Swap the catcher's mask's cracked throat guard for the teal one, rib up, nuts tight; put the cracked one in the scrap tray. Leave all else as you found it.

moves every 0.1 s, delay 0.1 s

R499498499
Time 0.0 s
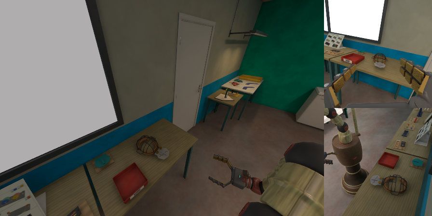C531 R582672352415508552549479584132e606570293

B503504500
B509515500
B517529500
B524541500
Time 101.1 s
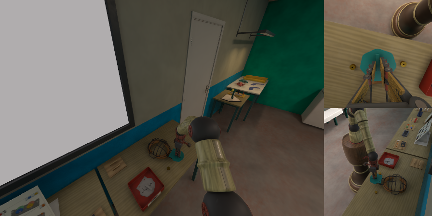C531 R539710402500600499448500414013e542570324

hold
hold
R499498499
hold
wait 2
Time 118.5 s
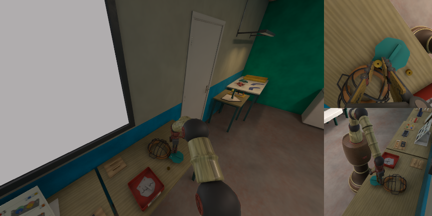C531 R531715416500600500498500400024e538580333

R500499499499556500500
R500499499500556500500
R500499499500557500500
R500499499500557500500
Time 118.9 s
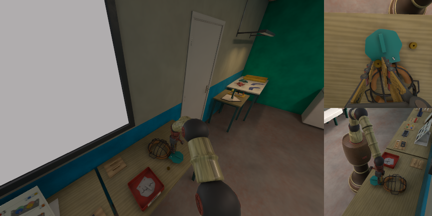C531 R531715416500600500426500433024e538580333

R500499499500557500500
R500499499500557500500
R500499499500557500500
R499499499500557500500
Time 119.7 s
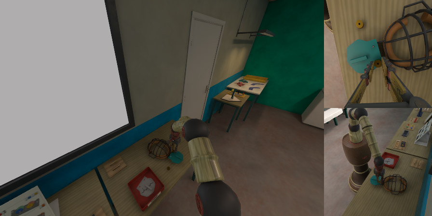C531 R531715416500600500438500578024e538580333

R500499499500557500500
R500499500500557500500
R500499500500557500500
R500499499500557500500
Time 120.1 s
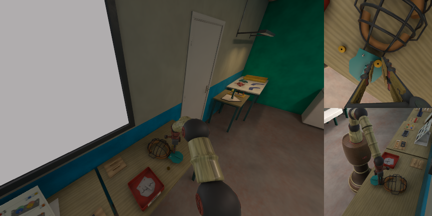C531 R531715416500600500515500599024e538580333

R500499499500557500500
R500499499500557500500
R500499499500553500513
R500499499500537500500
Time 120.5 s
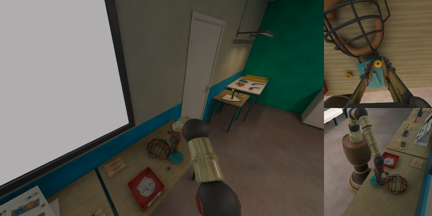C531 R531715416500600501582500557024e538580333

R501499500500518500500
R501499500500506500500
hold
hold
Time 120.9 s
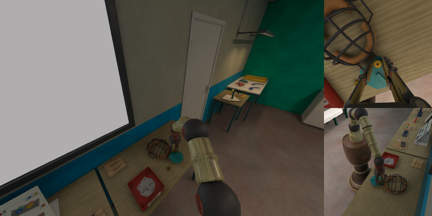C531 R531715416500600501594500534035e538580333

hold
hold
hold
R500497499500477500500
R500496499500454500500
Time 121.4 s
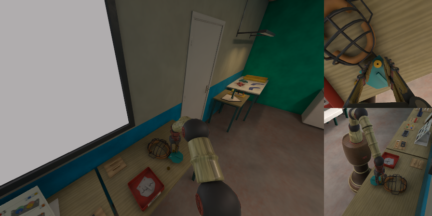C531 R531715416500600501593500537037e538580333

R500495499500444500500
R501496498500443500500
R501496499500443500500
R500497499500443501500
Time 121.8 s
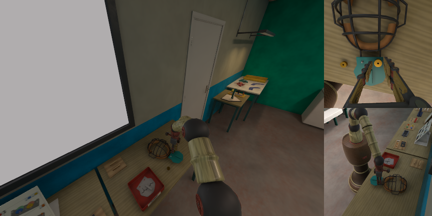C531 R531714416500600500538500592037e538579333

R500497499500443501500
R501498499500443500500
R501498499500443500500
R500499499500443500500
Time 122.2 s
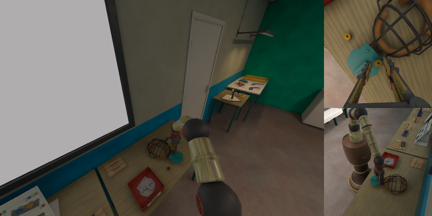C531 R531713416500600500458500591037e538579333

R500499499500443500500
R500498499500443500500
R500498499500443500500
R501498499500443500500
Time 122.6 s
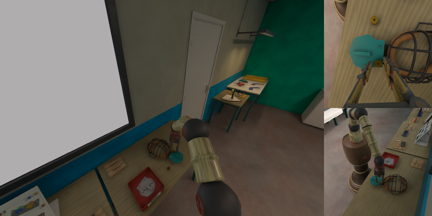C531 R531713416500600500405500532037e538579333

R501499498500443500500
R500498499500443500500
R500498499500443500500
R500498499500443501500
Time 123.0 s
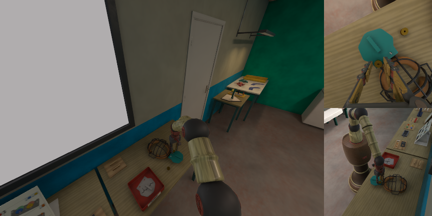C531 R531713416500600500412500452037e538579333

R501499499500443501500
R501499499500443500500
R500498499500442500500
R500498499500442500500
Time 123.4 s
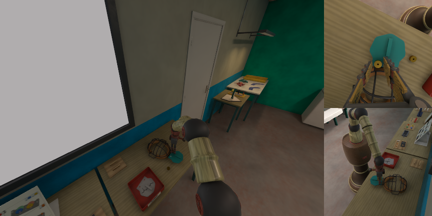C531 R531714416501600499476500403037e538579333

R500499499501443500500
R500500499501443501500
R500500499500443501500
R501500499500443500485
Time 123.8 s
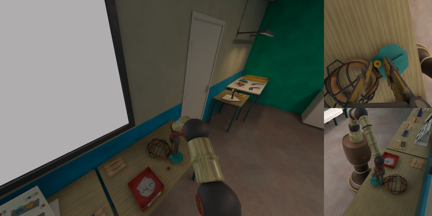C531 R531714416500600500555500417037e538579333

R501501499500443500500
R500501499500447500500
R500500499500466500500
hold
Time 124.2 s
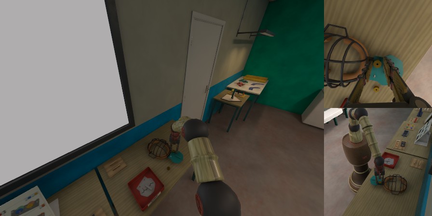C531 R531715416500600500598500478033e538580333

R500498499501498500500
hold
hold
R501498499500523500497
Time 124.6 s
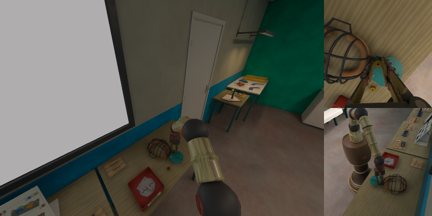C531 R531715416500600501599500483025e538580333

R501498499500545500497
R501498499500556500500
R501498499500557500500
R501498499500557500500
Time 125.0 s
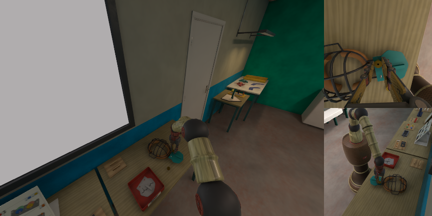C531 R531715416501600500571500429025e538580333

R501498498500556500500
R501498498500556500500
R500498499500557500500
R500498499500557500500
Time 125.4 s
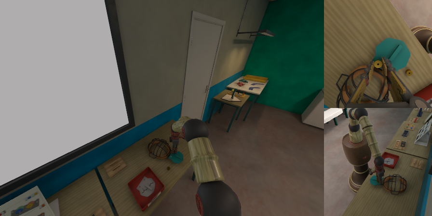C531 R531715416500600500497500400025e538580333

R500498499500557500500
R500498499500557500500
R500498499500557500500
R500498499500556500500
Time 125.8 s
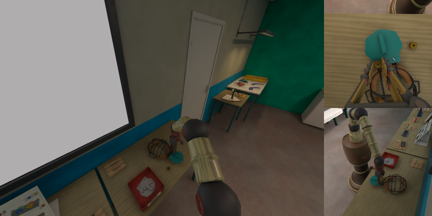C531 R531715416500600500425500434025e538580333

R500498499500556500500
R500498499500557500500
R499498499500557500500
R499498499500557500500
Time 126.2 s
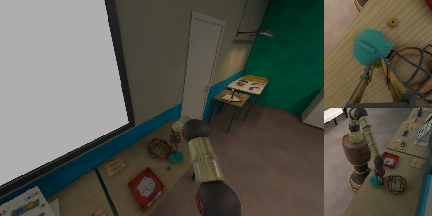C531 R531715416500600500400500509025e538580333

R500498499500557500500
R500498499500557500500
R500498499500556500500
R500498500500556500500
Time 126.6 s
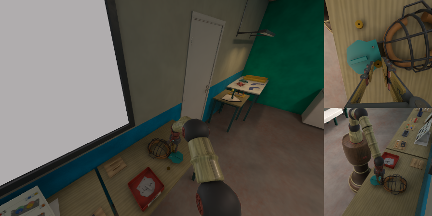C531 R531715416499600500438500579025e538580333

R500498499500557500500
R500498499500557500500
R501498499500557500500
R501498499500556500500
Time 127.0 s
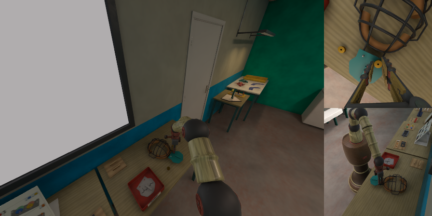C531 R531715416499600501515500599025e538580333

R501498499499556500500
R500498499499557500500
R500498499500554500513
R501498499500537500500
